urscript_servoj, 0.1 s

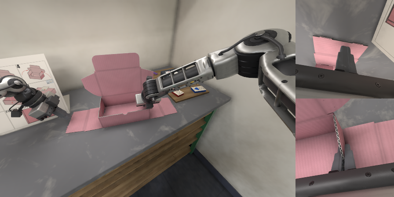R joints 103 22 -125 95 -120 50 -92, 558 -91 822, 56 3 -83, 5 -100 0, 3. L joints 89 54 -102 75 -64 66 -73, 531 282 835, 9 -42 -90, 99 7 7, 0. Torso joints 333. Base. Head -11 39. Camera 121 -17 1218, 76 -15 -63, -20 -98 0
servoj([1.7964, 0.3840, -2.1876, 1.6659, -2.0869, 0.8791, -1.6082]) # right
rq_move(249) # right
servoj([1.5590, 0.9342, -1.7724, 1.3008, -1.1186, 1.1452, -1.2760]) # left
rq_move(255) # left
set_torso([0.333])
set_base([0.000, 0.000, 0.0000])
set_head([-0.2001, 0.6795])

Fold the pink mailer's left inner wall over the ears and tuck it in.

servoj([1.7546, 0.3748, -2.2058, 1.6487, -2.1599, 0.8607, -1.5607]) # right
rq_move(255) # right
servoj([1.5887, 0.8999, -1.8201, 1.2923, -1.1680, 1.1607, -1.2308]) # left
set_torso([0.335])
set_base([0.000, 0.000, 0.0002])
set_head([-0.1981, 0.6799])
